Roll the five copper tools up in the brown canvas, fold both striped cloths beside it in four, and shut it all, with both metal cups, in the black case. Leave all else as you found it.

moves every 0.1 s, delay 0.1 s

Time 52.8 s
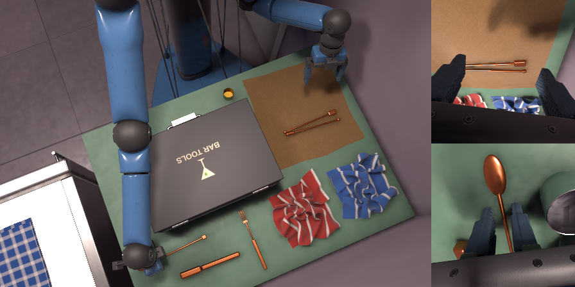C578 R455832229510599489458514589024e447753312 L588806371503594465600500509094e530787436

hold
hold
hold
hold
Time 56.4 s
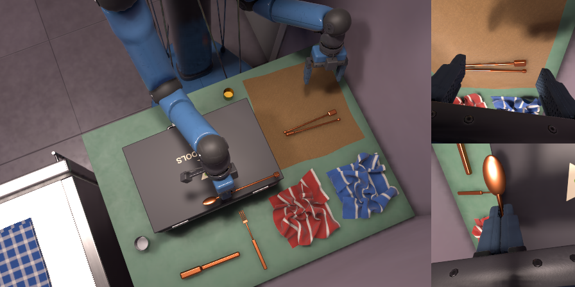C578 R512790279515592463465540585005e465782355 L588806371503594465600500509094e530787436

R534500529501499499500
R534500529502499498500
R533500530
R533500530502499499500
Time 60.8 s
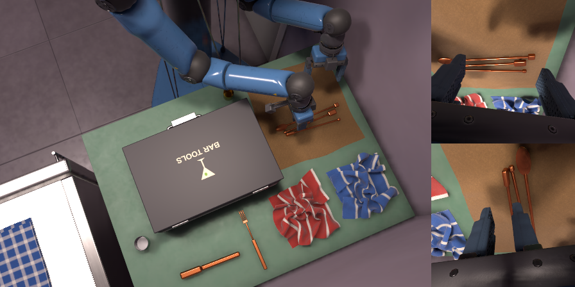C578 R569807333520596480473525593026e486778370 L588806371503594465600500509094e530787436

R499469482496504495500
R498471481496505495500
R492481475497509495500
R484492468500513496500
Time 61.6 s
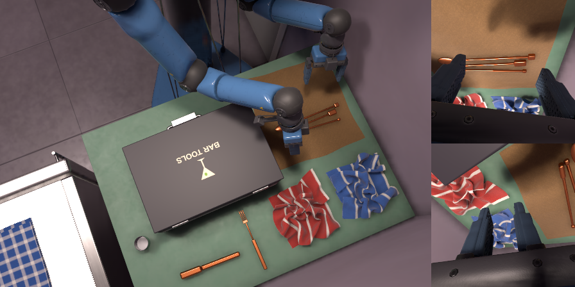C578 R558794308523592469507531595030e484777362 L588806371503594465600500509094e530787436

R481497466501515497500
R481496466501515497500
R481497466500515498500
R481497466500515498500
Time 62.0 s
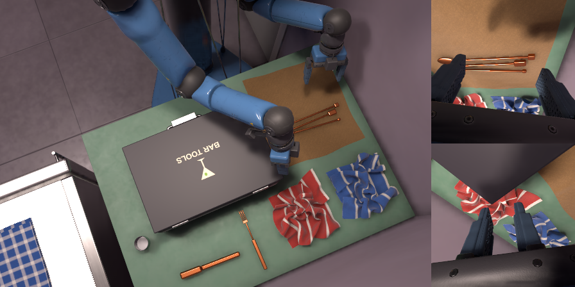C578 R550793293519592465530529591030e482776356 L588806371503594465600500509094e530787436

R481496466500515497500
R482497466501515497500
R486501466502515496500
R490506466503514496500
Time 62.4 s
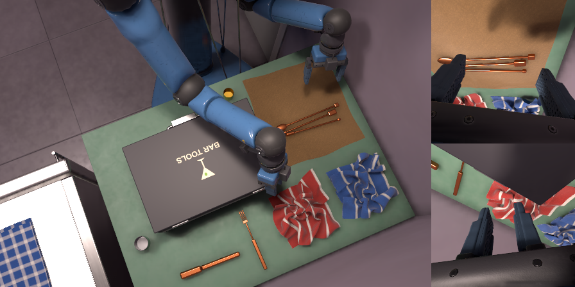C578 R542792277515592463552524582030e482773349 L588806371503594465600500509094e530787436

R492508466503514496500
R493507466503515495500
R492507467504515495500
R492507467504514495500
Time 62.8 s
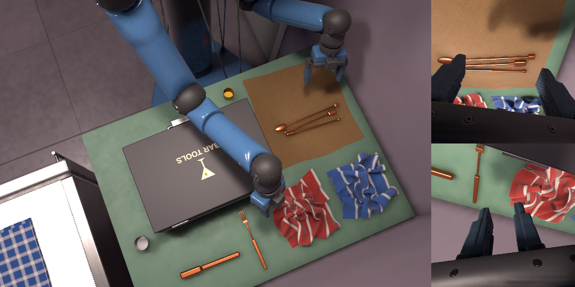C578 R539796262513593465571516569030e482768340 L588806371503594465600500509094e530787436

R493507466503514495500
R492507466503515495500
R492507466503515495500
R493509468503513495500
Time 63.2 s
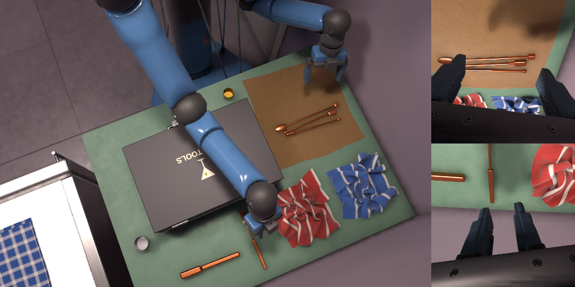C578 R535800247512594467585507551030e483760330 L588806371503594465600500509094e530787436

R495517477503510497500
R496526486503507498500
R497531490502505499500
R497530491502505499500
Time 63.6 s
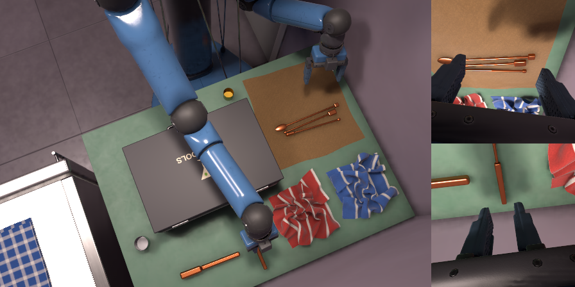C578 R533810239512595470591501541030e484753323 L588806371503594465600500509094e530787436

R498518495
hold
hold
hold
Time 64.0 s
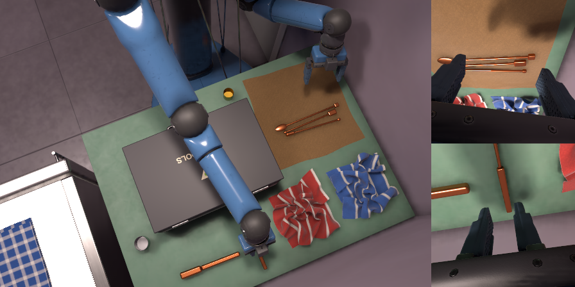C578 R533815237512595471592500538030e484751322 L588806371503594465600500509094e530787436

hold
hold
R501501500
hold
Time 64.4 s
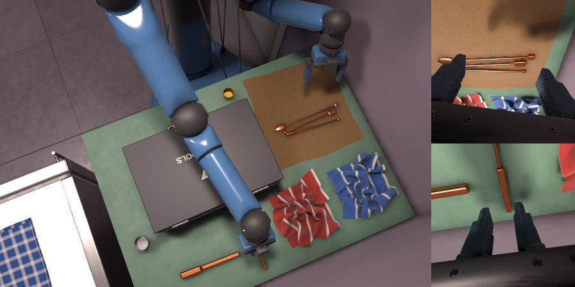C578 R533815237512595471592500538030e484751322 L588806371503594465600500509094e530787436

hold
hold
R500501500 L500502500
R500508500e500508500 L500508500e499509500
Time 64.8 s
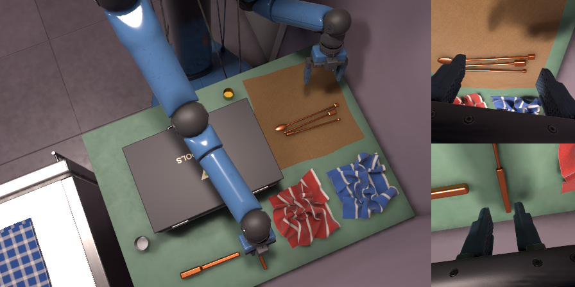C578 R533815237512595471592500538030e484751322 L588807371503594465600500509094e530787436

R500514500e500516500 L500514500e500516500
R500515500e500518500 L500515500e500518500
R500509499e500511500 L500509500e500511500
Re500504500 Le500504500
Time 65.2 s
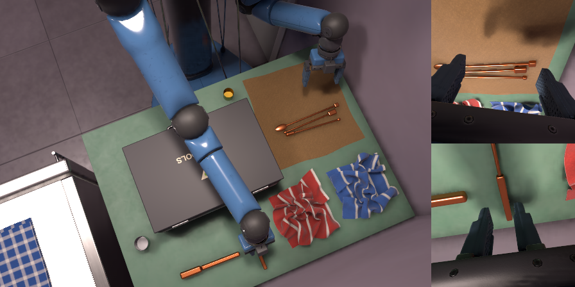C578 R533821237512595471592500538030e484757322 L588813371503594465600500509094e530794436

R500500501
hold
hold
L500501500
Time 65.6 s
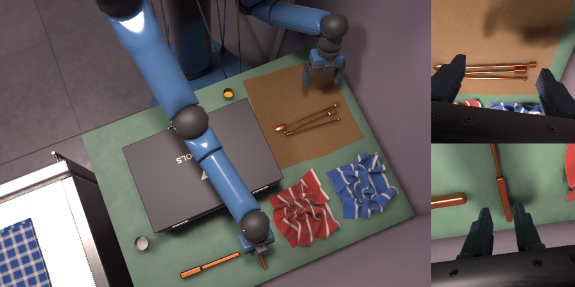C578 R533821237512595471592500538030e484757322 L588812371503594465600500509094e530794436

R500504500
R500511499
R501516499
R501518499
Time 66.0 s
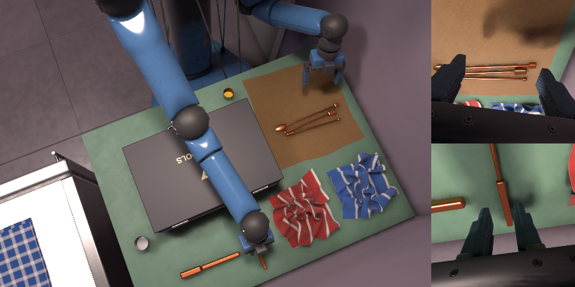C578 R533826237512595471592500538030e485755321 L588813371503594465600500509094e530793436

R501517499
R501515499
R500510500
R500504500
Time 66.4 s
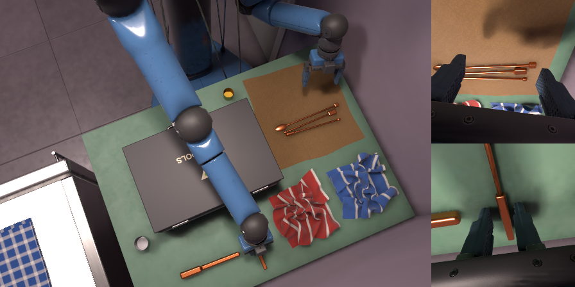C578 R534832237512595471592500538030e487749317 L588813371503594465600500509094e530793436

hold
hold
R500501500500500500470
hold
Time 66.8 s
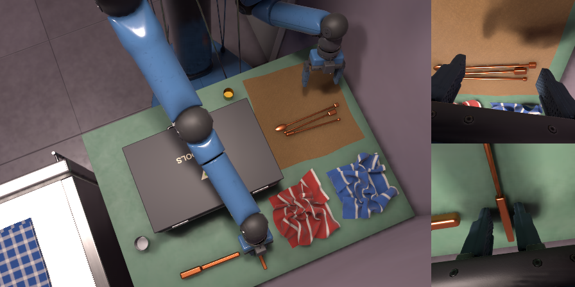C578 R534832237512595471592500538030e487749317 L588813371503594465600500509094e530793436

hold
R499501500
hold
hold
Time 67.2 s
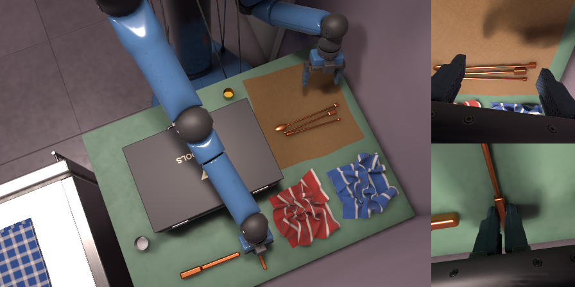C578 R534832237512595471592500538011e487749317 L588813371503594465600500509094e530793436

hold
hold
hold
R499489500
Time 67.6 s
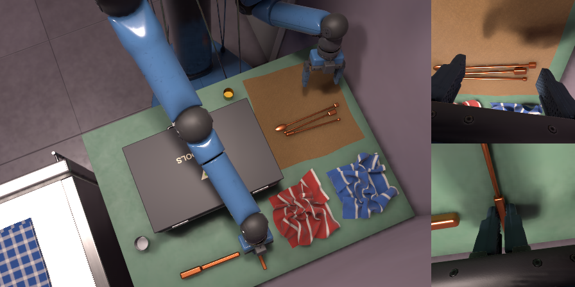C578 R534832237512595471592500538011e487749317 L588813371503594465600500509094e530793436

R499477500500499501500
R502474502501495502500
R504476504501490503500
R505477504500487504500
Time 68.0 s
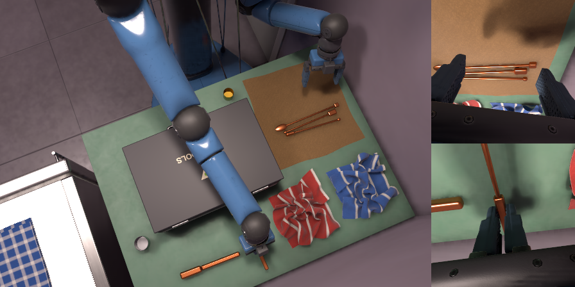C578 R534822237512595473589502546011e485755320 L588813371503594465600500509094e530794436

R505478504500487504500
R504478504500487504500
R504479504501487504500
R504479504501487504500
